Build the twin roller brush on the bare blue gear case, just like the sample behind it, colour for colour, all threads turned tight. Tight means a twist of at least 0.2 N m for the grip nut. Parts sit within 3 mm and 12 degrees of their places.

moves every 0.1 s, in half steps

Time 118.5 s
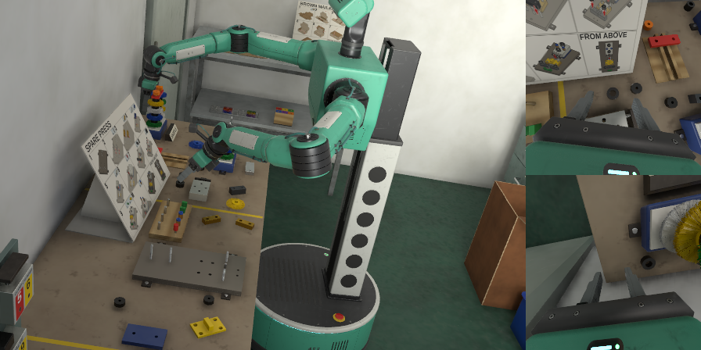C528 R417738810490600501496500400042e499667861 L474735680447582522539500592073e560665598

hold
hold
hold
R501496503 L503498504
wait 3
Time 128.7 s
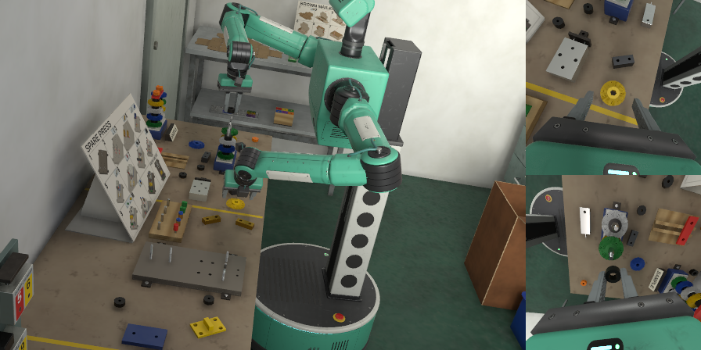C528 R501701745497600509404500470027e493640832 L518736658492582557599500513073e604664592

hold
R505502489 L501516516500496500500
R509504478 L499536529500492500500
R509508473 L498542530500494500500
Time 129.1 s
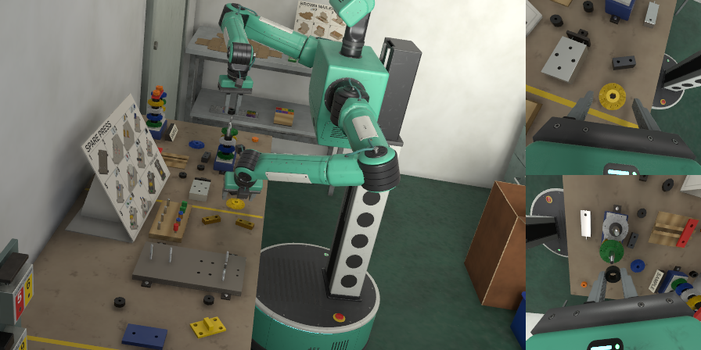C528 R502702742497600509404500470027e492641829 L517740661491582557599500516073e602664592

R509510478 L497536523500496500500
R505520489 L500520513
R503530499 L502504505
R503538504
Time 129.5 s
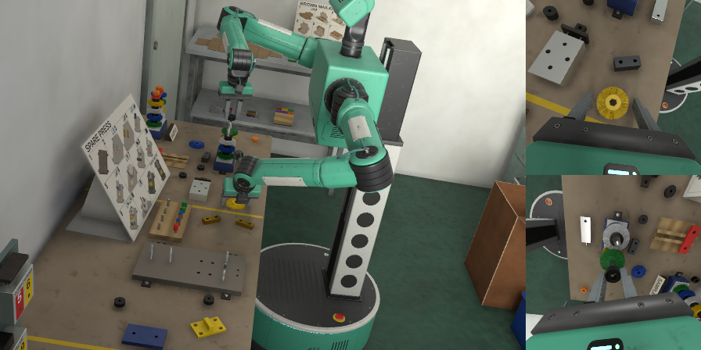C528 R502706739497600509405500470027e491643826 L517745664490582557598500518073e598664592

R503544504
R502540501
R502530501
R502514501
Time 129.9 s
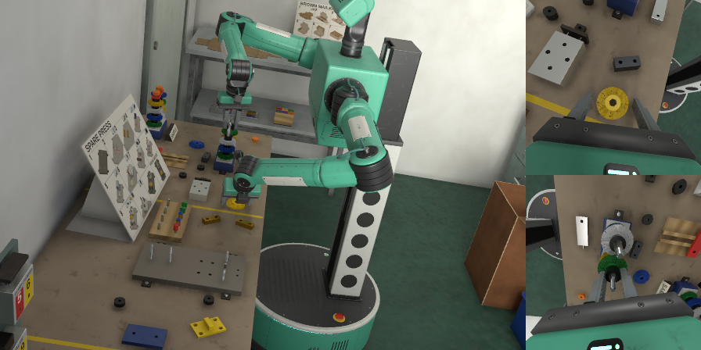C528 R502715739497600509405500470026e490648825 L517745664490582557598500518073e598664592

hold
hold
R503500504500500500516 L502498501500500500460
L502498501500500500460
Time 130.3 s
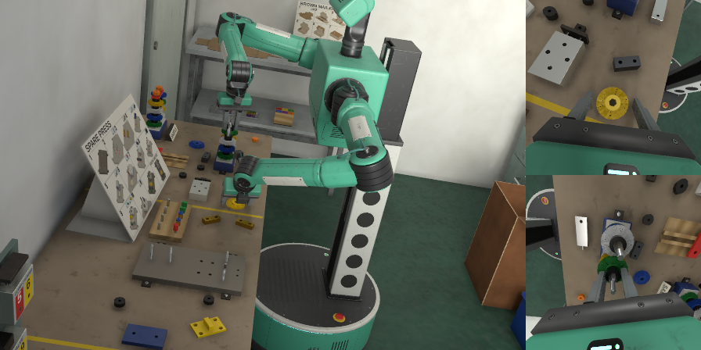C528 R502716739497600509405500470039e490648825 L517745664490582557598500518070e598664592

L501498503500500500460
R502498501 L501498503500500500490
R500496504 L501494503499500502490
R495486520 L501472503499500502490
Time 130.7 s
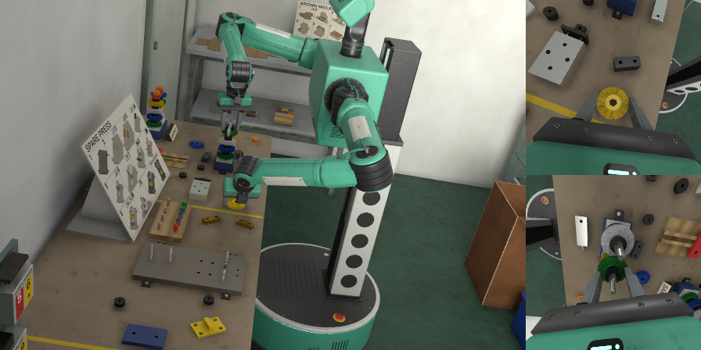C528 R502716739497600509405500470042e490648825 L517745664490582557598500518057e598664592

R487476536500498500500 L499446511
R475480532500490500500 L494430539
R460490518502480501500 L488424565500502500500
R444498505502472501500 L483428579
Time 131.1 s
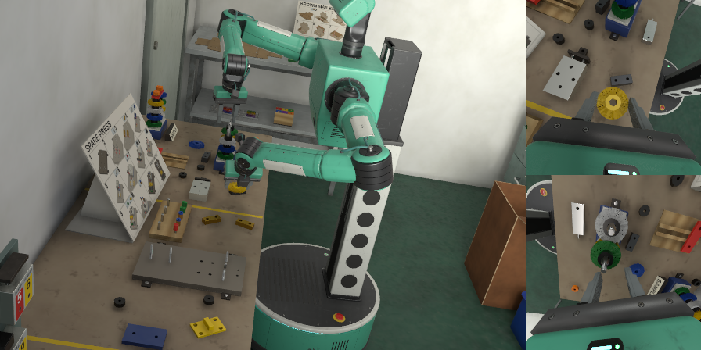C528 R496712745496599510407500463042e491647832 L515731672490582556598501517057e597664592

R434502498502468501500 L482430585500504500500
R432502497501464503500 L483432588
R430502497501464503500e499504497 L483430588502502501500e415478509
R432502497501464503500e498504490 L484430586502504501500
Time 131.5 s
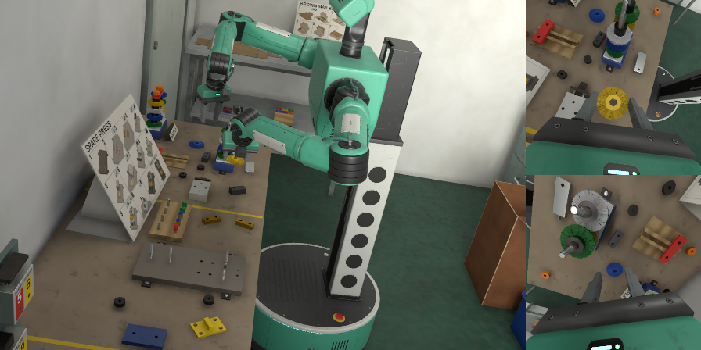C528 R481713744493599510420501440042e491648831 L511716690491582556599500515057e581661593

R433502496501464503500e498504490 L484430586
R431502495501464503500 L484432586500502500500
R430502497501464503500 L483434588500502500500
R430502497501462503500 L482448594502502501500
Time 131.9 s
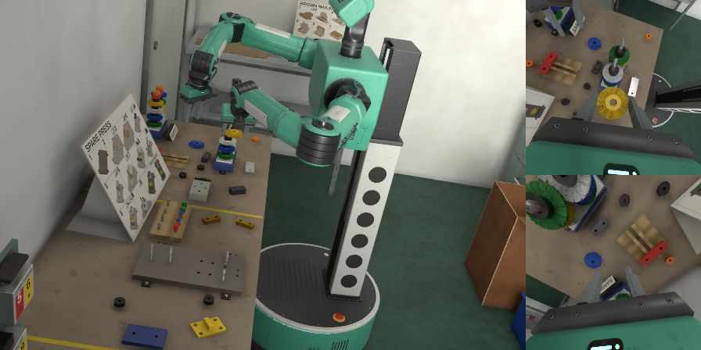C528 R465714743490599509439501421042e491649829 L508702708492582556599500513057e560654598

R432502497500462504500 L480466598502502501500e400462548
R431502495500464504500 L483486583
R433502496501464503500 L489502562
R431500495500464504500 L496504531
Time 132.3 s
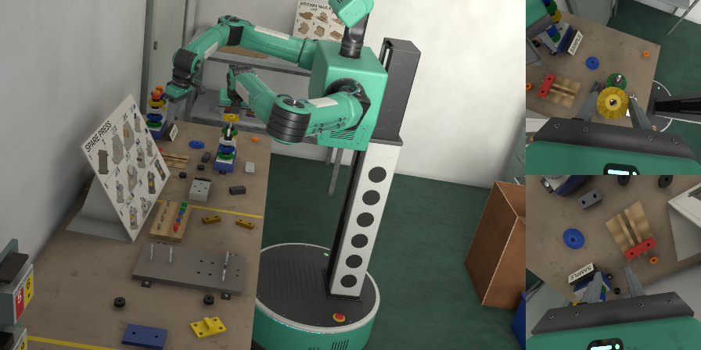C528 R450715742487599506464501407042e490652826 L504698726493582556599500512057e541647608

R431502495500464504500 L500500509
R428506496500464504500
R427516499500466504500
R422536508499474502500
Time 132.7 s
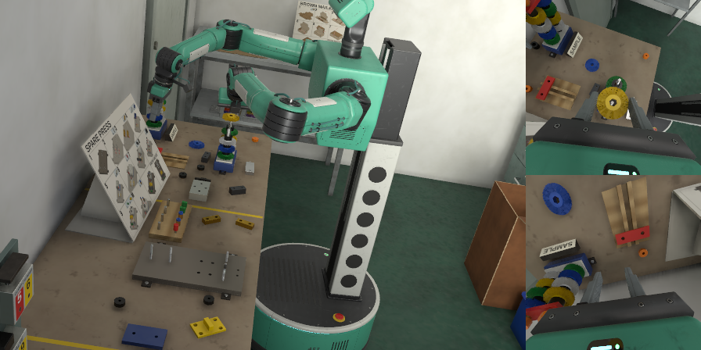C528 R434717741483599502490500401042e489655821 L503698727493582557599500512057e540647609

R422558517499484502500
R428572520
R435574523
R450560520
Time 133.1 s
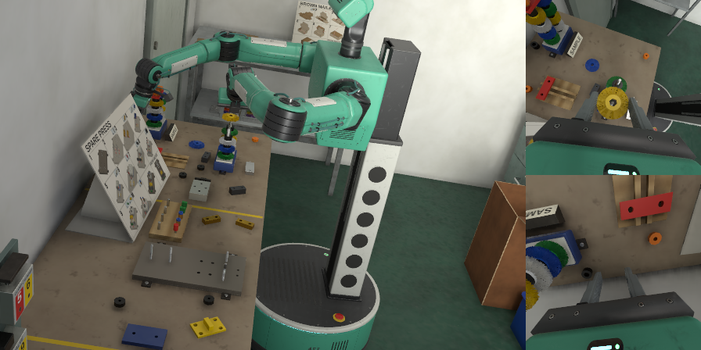C528 R417731745483599501497500400042e489665813 L503699727493582557599500512057e540647609

R465542516
R482522509
hold
hold
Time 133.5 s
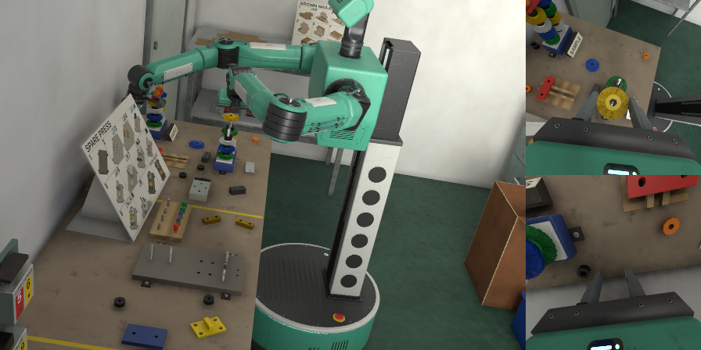C528 R412738747483599501497500400042e489669810 L503699727493582557599500512057e540647609

R504498502
hold
hold
R504498502500500500540
R504498502500500500540
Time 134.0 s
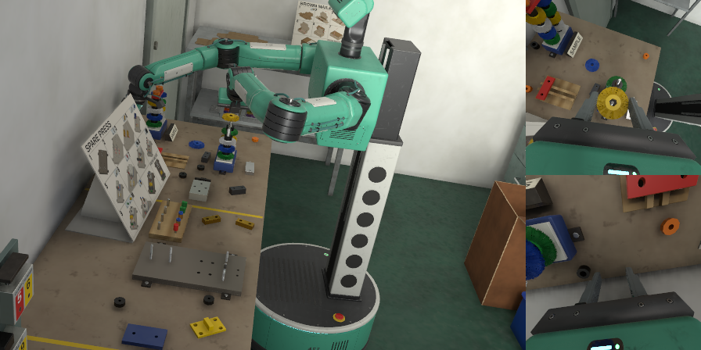C528 R412738747483599501497500400057e489669810 L503699727493582557599500512057e540647609

R502498501500500500540
R502498501500500500532
hold
hold
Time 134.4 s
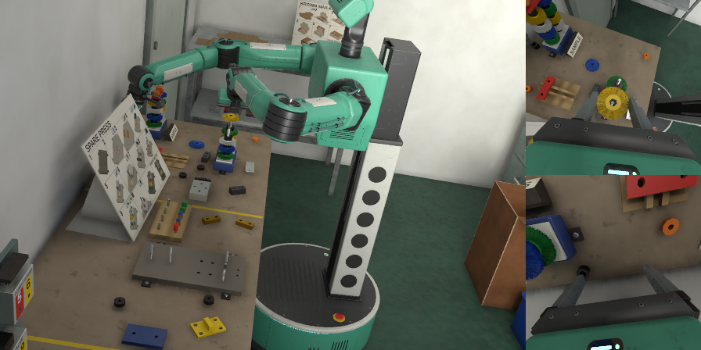C528 R412738747483599501497501400110e489669809 L503699727493582557599500512057e540647609

R502500510 L503504504
R499506524 L503516504
R499514533 L503526504
R500520536 L503532504
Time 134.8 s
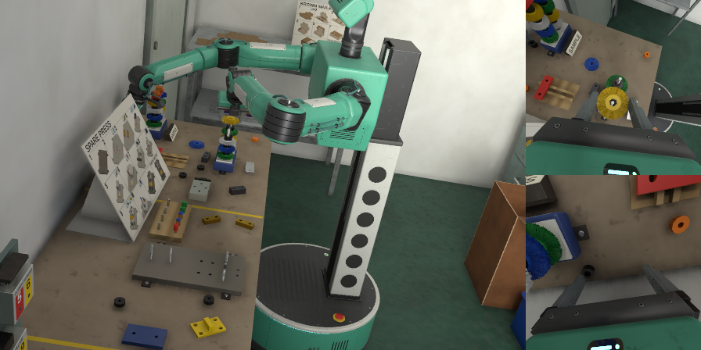C528 R412739751483599501497500400110e489670813 L503702727493582557599500512057e540649609

R502520528 L503536504
R501518516 L502542501
R501518507 L502540501
R503518504 L502534501e494508504
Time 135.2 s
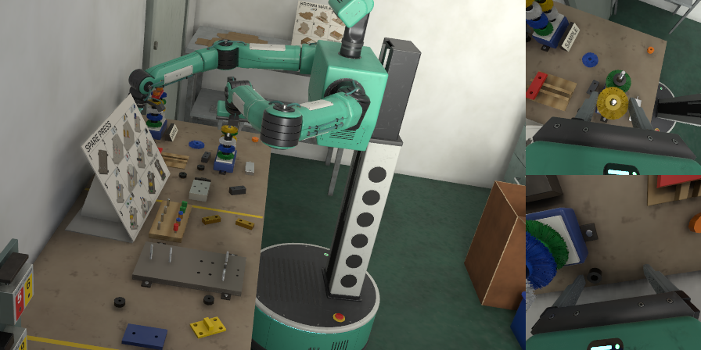C528 R412744754483599501497500400110e489672815 L504711727493582557599500512057e539653609

R503514504 L502520501e494504504
L502508501
hold
hold
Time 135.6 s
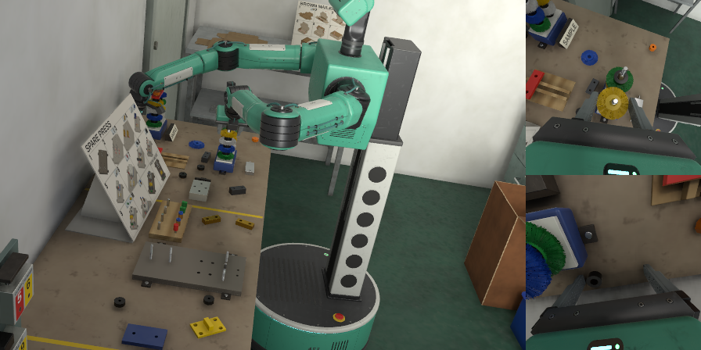C528 R412746755483599501497501400110e490673815 L504714727493582557599500512057e538654609

hold
R501498503498500499460 L501498503500500500516
R504498502498500499460
R504498502500500500460
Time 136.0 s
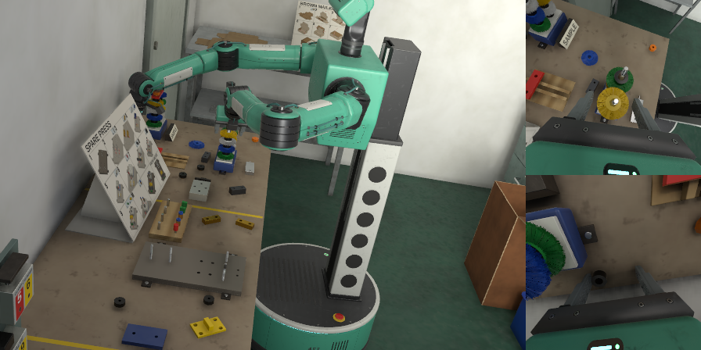C528 R412747755484599500497500400071e490673815 L503714727493582557599500512073e538654609

R501496503500500500460 L504498502
R501496503500500500460
R504498502500500500460
R504498502
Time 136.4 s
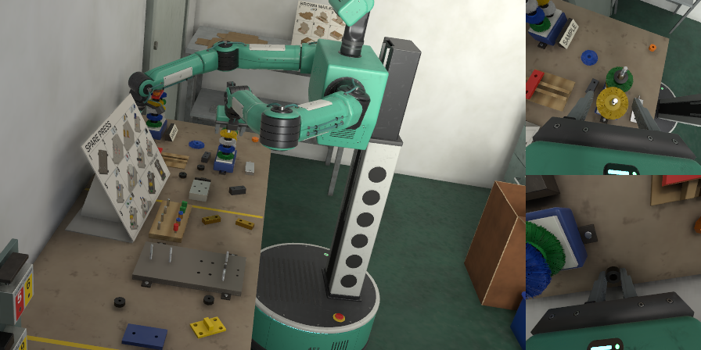C528 R412746755484599501497500400025e490673815 L504714727493582557599500512073e538654609

hold
R503490495 L503492490
R504478479 L505480467
R509464464 L501478445
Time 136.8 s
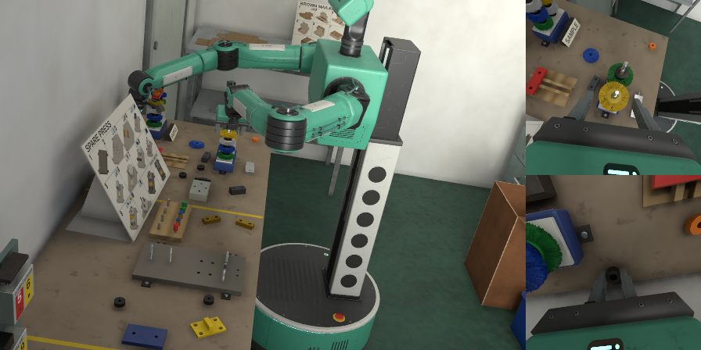C528 R412744752484599501497500400025e489672813 L504711722493582557599500512073e542654607

R520456456 L486488428
R543456459 L462510432
R572458467 L437536446498500499500
R589456478500504500500 L430546461e486512506
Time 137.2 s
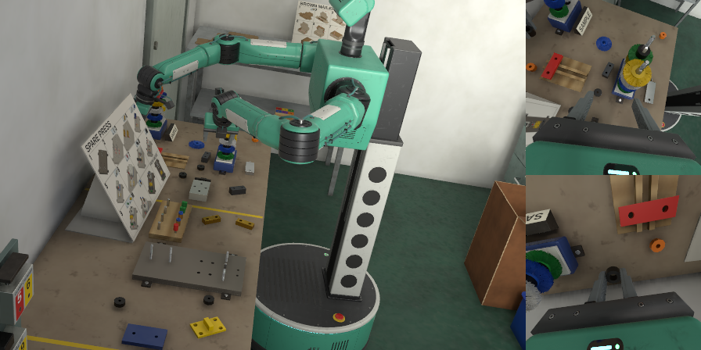C528 R423734742483598501496500400025e489666814 L493716708493582557599500512073e551657602

R595448489501512498500 L445540472
R594438500499522497500 L467524481
R588430512499530497500 L488510492
R583424521501536498500
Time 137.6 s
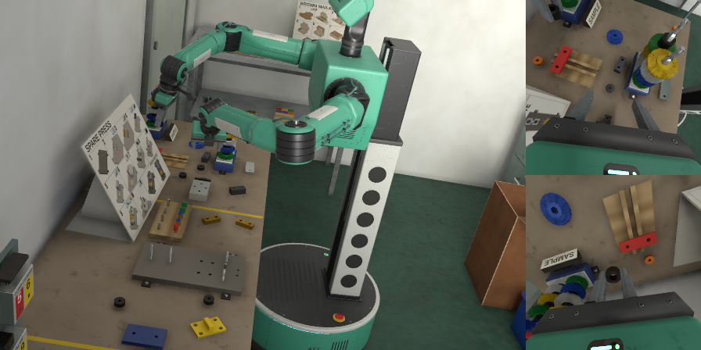C528 R442721743483599504479500402025e489657824 L487720705493582557599500512073e549659602

R582424523501538498500
R581428520501538498500
R581436518501538498500e510454521
R581446509499538497500
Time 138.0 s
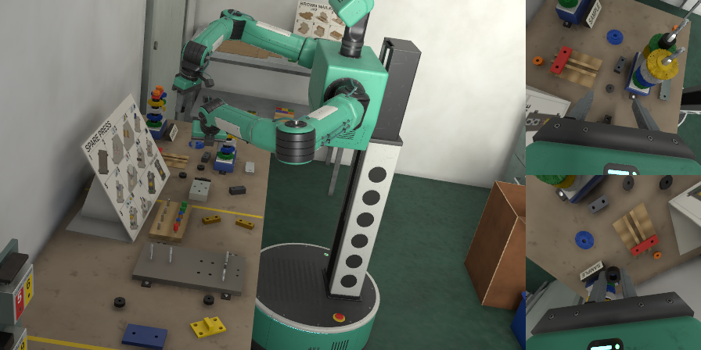C528 R459706746485599508452500412025e491646831 L487721705493582557599500512073e549659603

R579456503498538499500
R580466497500538500500
R579476490501538498500
R579486481501538498500
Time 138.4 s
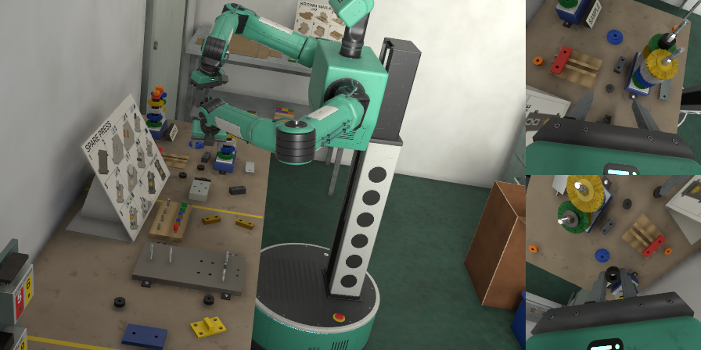C528 R476700744488599512429500430025e492640831 L487720705493582557599500512073e549659603

R577496476501538498500
R576502473500538500500
R576504473500538500500
R568502476500534500500
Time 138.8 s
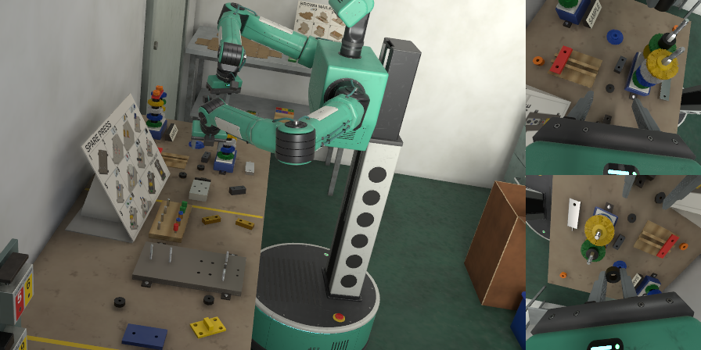C528 R492700738492599515412500452025e492639823 L487720705493582557599500512073e549659603

R555502480498526499500
R535502488498516499500
R517500497
R505498503500502500500
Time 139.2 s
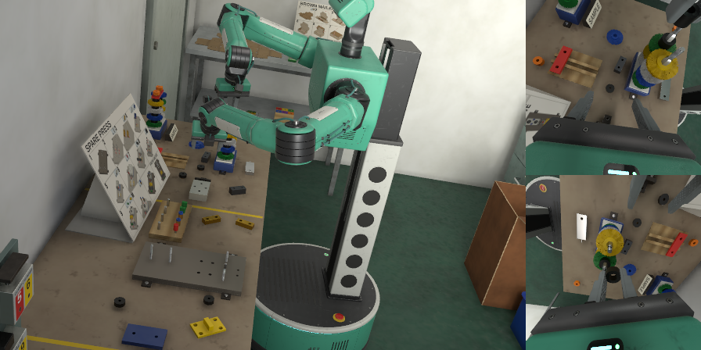C528 R499701735493599515408500462025e492638819 L487720705493582557599500512073e549659603

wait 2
L502498501
R503498499
R505500489
R511502479
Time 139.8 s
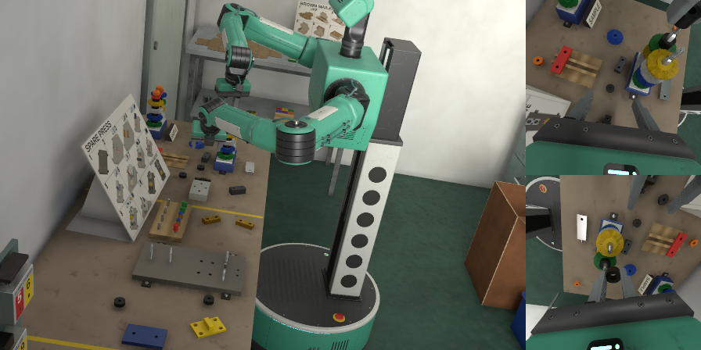C528 R499701734493599515408500462025e492638818 L487720705493582557599500512073e549659603

R514504471
R514504471
R511506474
R511508479
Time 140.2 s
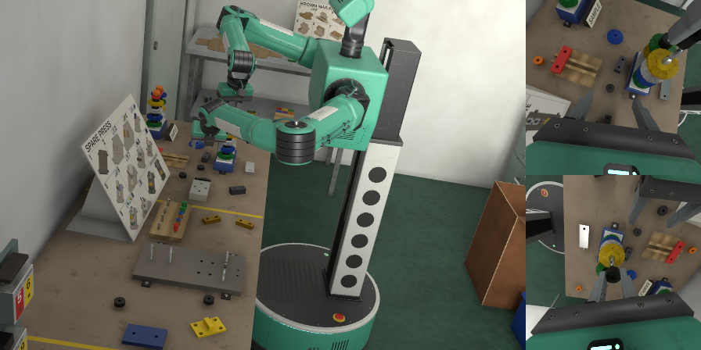C528 R501702727493599516408500462025e492639811 L487720705493582557599500512073e549659603

R508514488
R504524497
R502526501e497510496
R502526501
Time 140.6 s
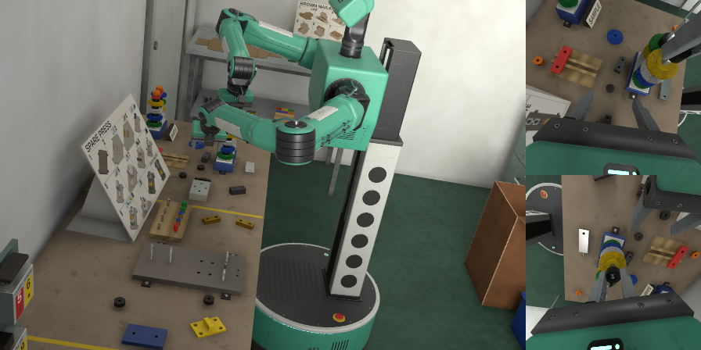C528 R502707726493599515408500462025e492641808 L487720705493582557599500512073e549659603

R503526504
R503526504
hold
R502502501
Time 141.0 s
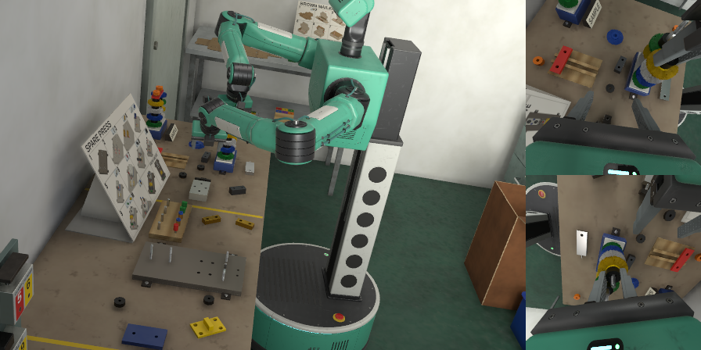C528 R502712726493599515408500462025e491643808 L487720705493582557599500512073e549659603

hold
hold
R501502503500500500540 L502498501500500500471
R501502503500500500540
R504500502500500500534
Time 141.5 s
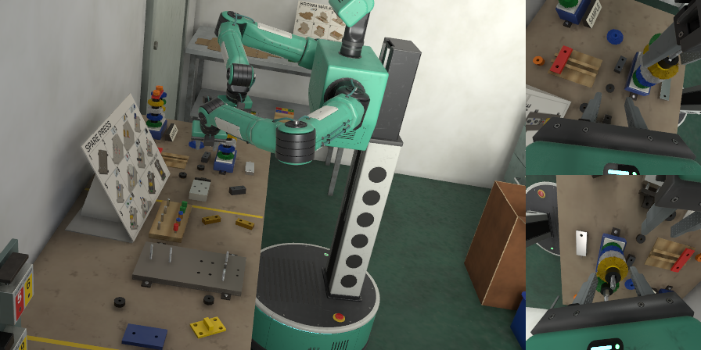C528 R502712726493599516408500462065e491643808 L487720704493582557599500512044e549659603

R504496502
hold
R501498503
R496492512 L492498507496502500500
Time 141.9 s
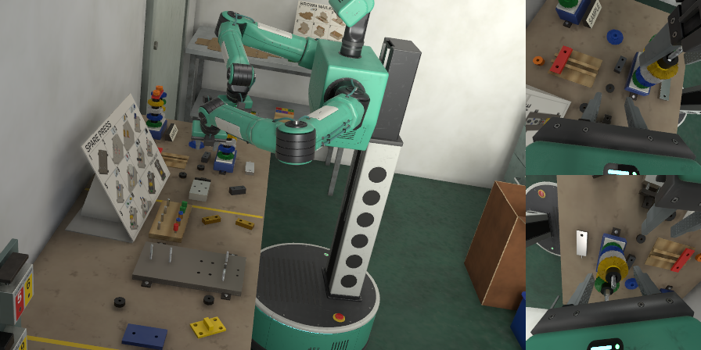C528 R502712726493599516408500462073e491643808 L487720705493582557599500512044e549659603

R490480529 L474496516489502499500
R488478543496504498500 L453498528481504497500
R491488545491512496500 L436502535472508497500
R497500541487518496500 L427508539468510497500e395466584
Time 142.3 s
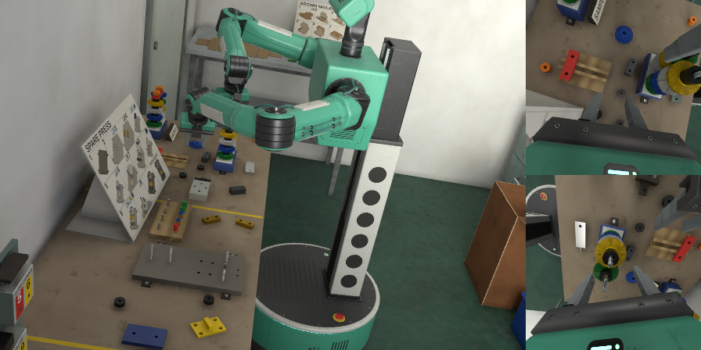C528 R499709734496599512405500468073e491642818 L475721710497590543600500507044e535656612

R502506541482524496500 L422512539467508499500
R504508542479526494500 L423518538467508499500
R503510544479526494500 L426528537467508499500
R501510543478528496500 L426536537468508502500
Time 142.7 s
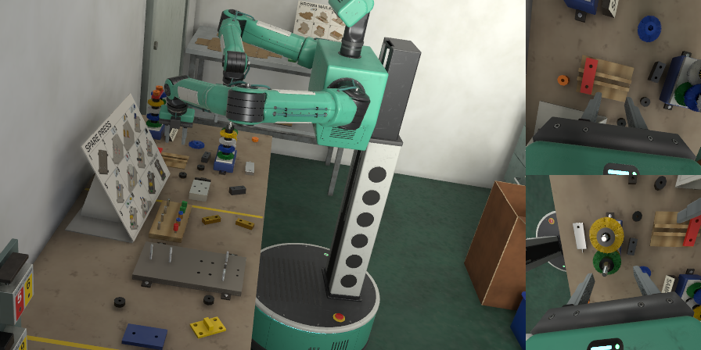C528 R499711743501600496401500487073e492647835 L458726719500598519600499501044e514650633

R497512541479528498500 L426542537468508502500
R492516538478528500500 L437540531472508502500
R488520537478528500500 L453532523479506501500
R484522532478526500500 L473520513488502501500
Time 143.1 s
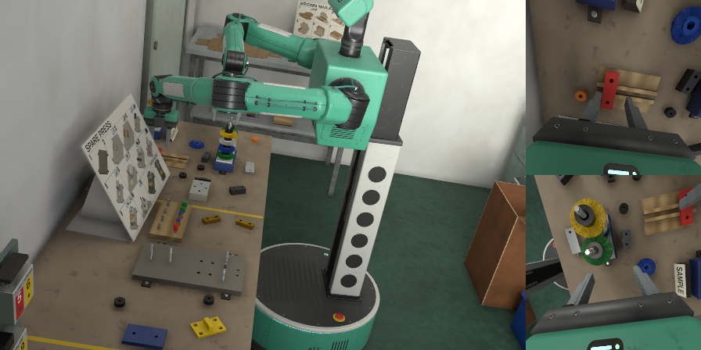C528 R497716752498598479400500508073e496654853 L445734725501600501600499496044e502652654

R477526529479526503500e529532568 L491508504
R471532526478528505500 Le498496508
R466536523478528505500
R462538523479526505500
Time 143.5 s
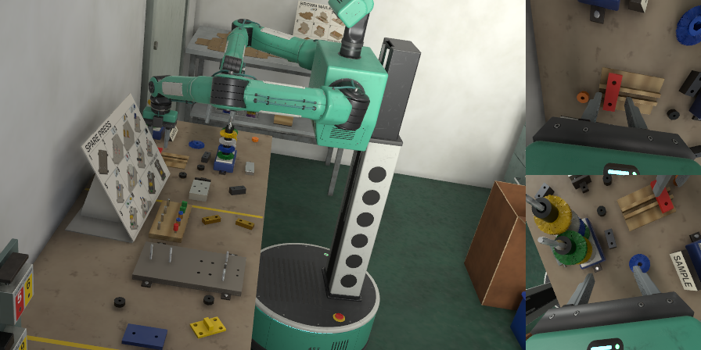C528 R490723758489593464404500529073e503662868 L444735725500600500600500496044e502652657

R458540522479526507500
R456542521480528508500
R456542521480528508500
R462536517482524509500
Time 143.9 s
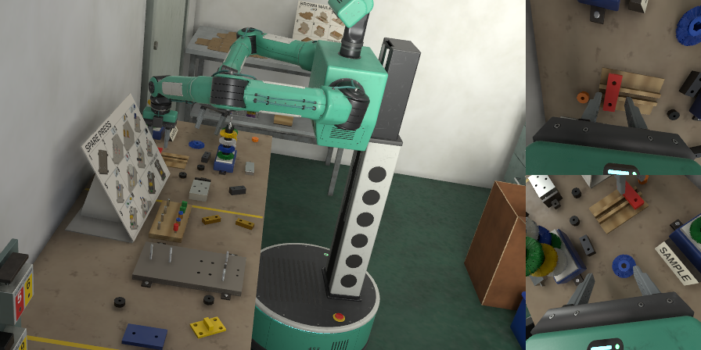C528 R480733763476585454412501547073e510672877 L444735725500600500600500496044e502652657

R471528514487520509500
R482516509492512507500e513518511
R494506504e504504502
Re498496499
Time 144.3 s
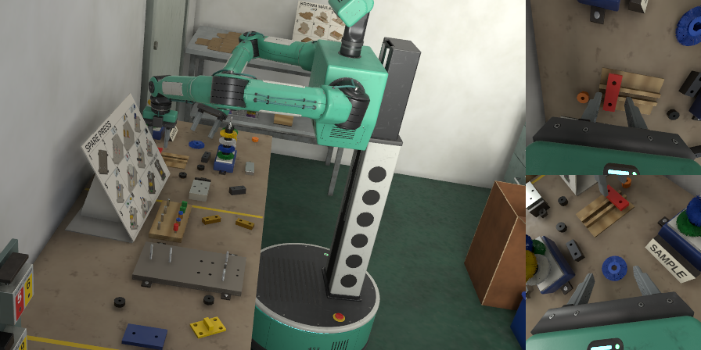C528 R476736764469582452416500554073e513677880 L444735725500600500600500496044e501652657

R503498499500500500500
hold
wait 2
R502498496
L502498496
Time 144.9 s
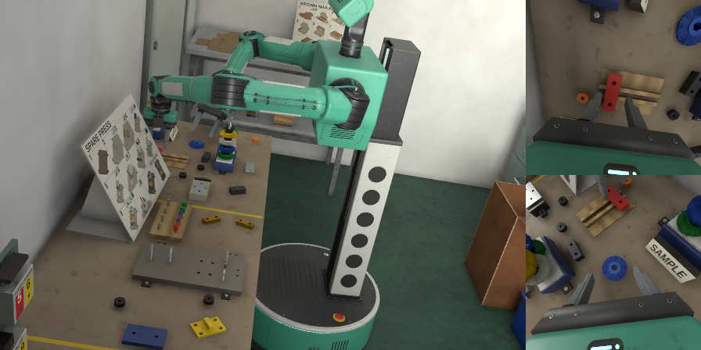C528 R476736764469582452416500554073e513676880 L444735725500600500600500496044e501652657

hold
L503498499
hold
R503500499500502500500 L502500501
R500504496500506500500 L499516497499502502500
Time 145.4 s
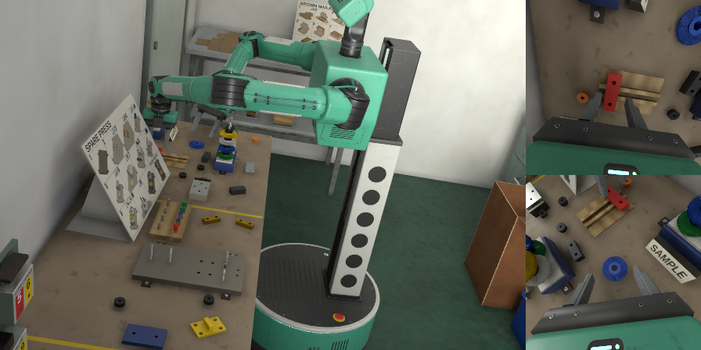C528 R476736764469582452416500554073e513676880 L444735725500600500600500496044e501652657

R497510492500512500500 L497530496
R496516491500516500500 L499536497
R494518490500520500500 L499530497
R493522487500516500500 L501518498
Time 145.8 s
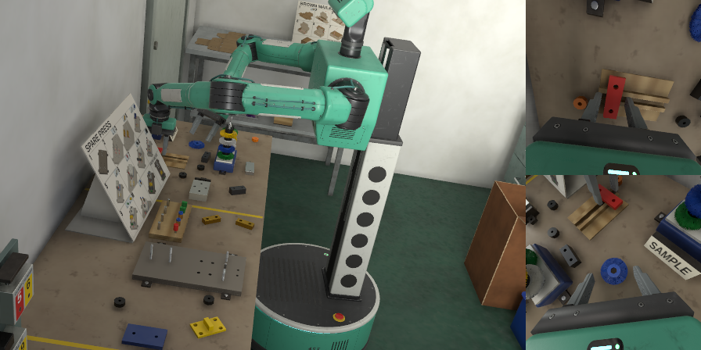C528 R475740762464582456423500564073e511681877 L443742724500600500600500495044e501656658

R493526487500508500500 L503504499
R492524489
R494520490
R496510494
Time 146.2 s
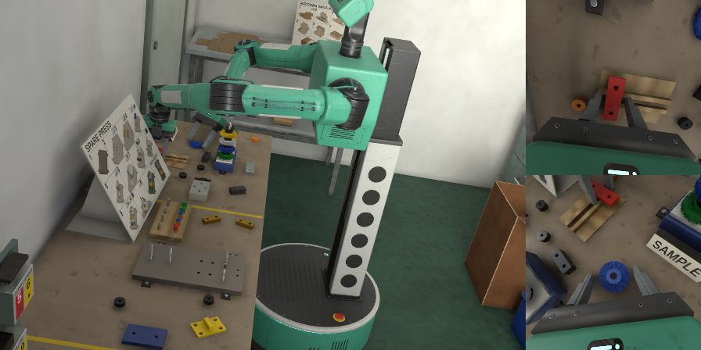C528 R473745760462582457425500566073e510685874 L443743724500600500600500495044e501656658

hold
hold
R503498499500500500460
R503500499500500500460
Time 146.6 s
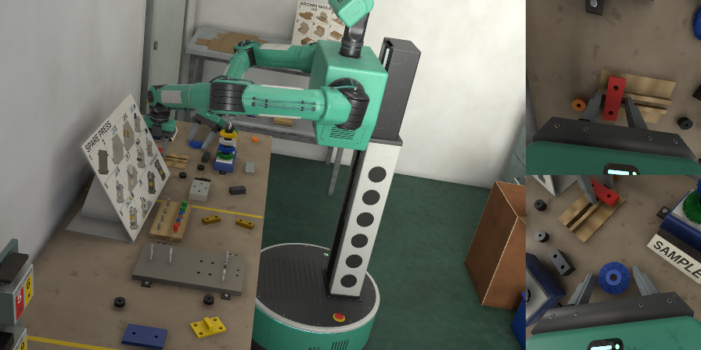C528 R473746760462582457425500566061e510685873 L443743724500600500600500495044e501656658

R502500501500500500460
R502500501500500500490
R503496499502500501490
R503478499502500501490
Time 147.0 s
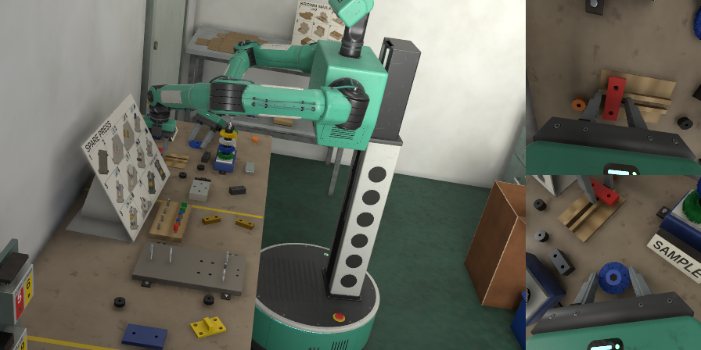C528 R473745760462582457425500566058e510685873 L443743724500600500600500495044e501656658

R504452496e492468503
R517430488500496500500
R529416478500492500500
R538412472500488500500
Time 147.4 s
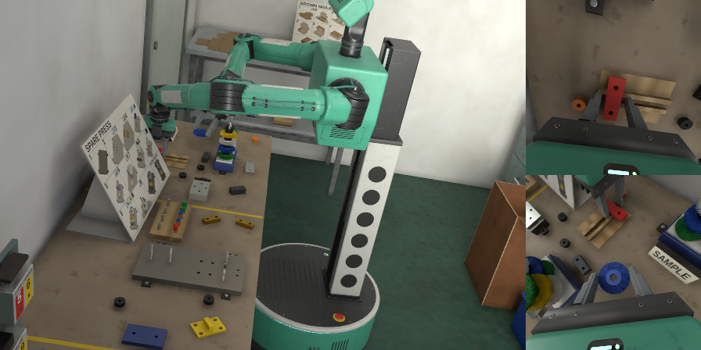C528 R477729756464582456423500563058e508678873 L443743724500600500600500495044e501656658

R542414470500486500500e483454485
R543416468500486500500e481448479
R544416466500486500500
R546416467500486500500
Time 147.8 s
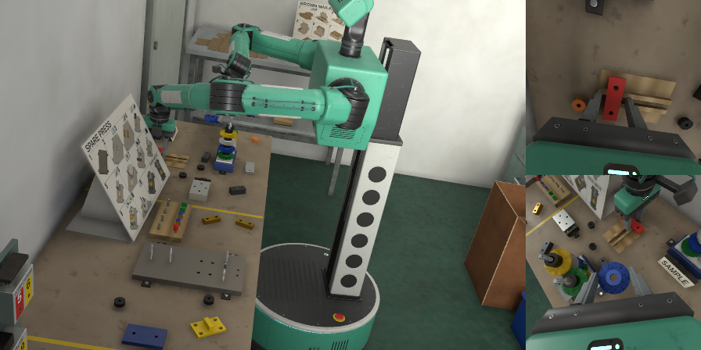C528 R486711749469582452416500555058e504667869 L443743724500600500600500495044e501656658

R548418466500486500500
R556436459500488500500
R563458453500492500500e474472449
R556484459e478480451
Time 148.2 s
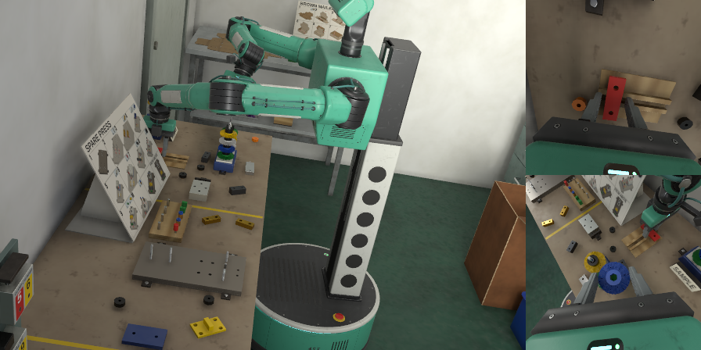C528 R498699740472582450412500548058e499659860 L443743724500600500600500495044e501656658

R542502470
R524506483
hold
hold
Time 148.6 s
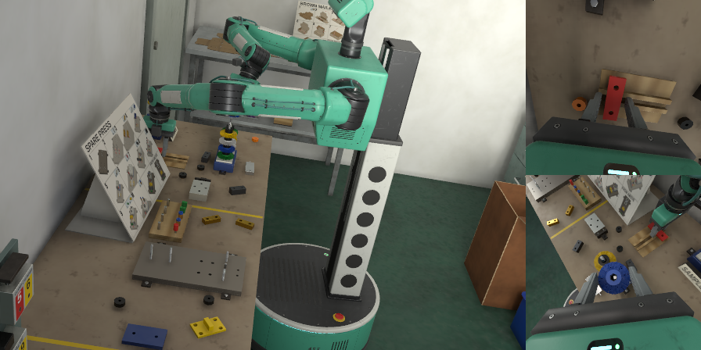C528 R502700737472582450412500548058e497658855 L443743724500600500600500495044e501656658

hold
hold
hold
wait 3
R500510500500498500500
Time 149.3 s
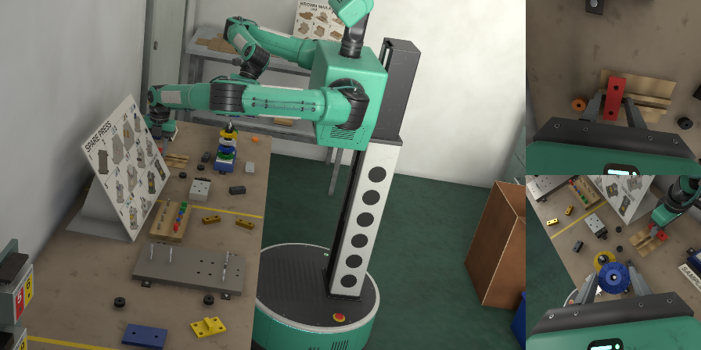C528 R502700737472582450412500548058e497658855 L443743724500600500600500495044e501656658

R501520498
R501524498
R503524499
R503524499
